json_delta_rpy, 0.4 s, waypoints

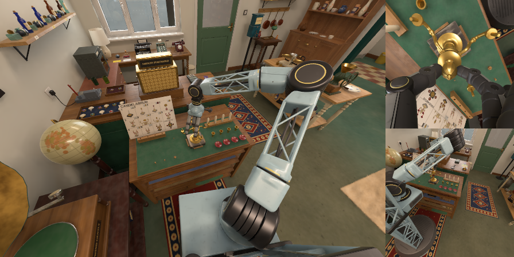R 647 79 241, 0 0 -100, -90 44 0, 23, tips 0 -25 175, 30 117 163, 0 21 177, -30 117 163. Base. Head -8 49. Camera 18 192 910, 65 -9 -75, -14 -99 0

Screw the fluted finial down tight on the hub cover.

{"arm": {"position": {"x": 0.1, "y": 0.3, "z": 1.0}, "rotation": {"roll": -0.1, "pitch": 0.0, "yaw": -40.8}, "grip": 0.05, "thumb": {"thumb_x": 0.0, "thumb_y": 18.1, "thumb_z": -7.0}, "index": {"index_x": 0.0, "index_y": -13.1, "index_z": 8.8}, "middle": {"middle_x": 0.0, "middle_y": -27.9, "middle_z": -12.0}, "ring": {"ring_x": 0.0, "ring_y": -13.1, "ring_z": 8.8}}, "head": {"pan": -0.1, "tilt": 0.0}}
